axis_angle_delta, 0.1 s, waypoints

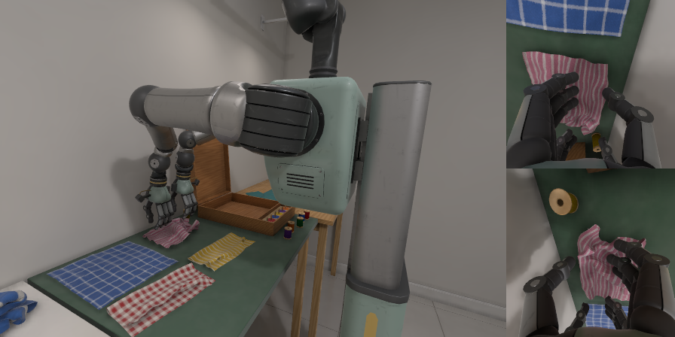R 643 -137 68, 10 0 -99, -99 -1 -10, 48, tips 0 -33 145, 23 43 147, 0 33 147, -23 42 147. L 637 -5 65, 9 -1 -100, 100 1 9, 36, tips 0 27 145, 23 -26 147, 0 -26 147, -23 -26 147. Base. Camera -90 622 437, 45 -88 -16, -88 -47 5

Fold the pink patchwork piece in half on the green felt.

right position: -1.6 0.1 1.3; rotation: -0.06 -0.99 -0.15 1.1; gripper: 6.0; thumb: 0.0 -0.6 0.0; index: 0.0 -0.5 0.0; middle: 0.0 0.5 0.0; ring: 0.0 -0.5 0.0
left position: -1.7 -0.2 0.3; rotation: -0.03 -1.00 -0.08 0.8; gripper: 4.8; thumb: 0.0 0.7 0.0; index: 0.0 -0.7 0.0; middle: 0.0 -0.8 0.0; ring: 0.0 -0.7 0.0
base: 0.0 0.0 0.0
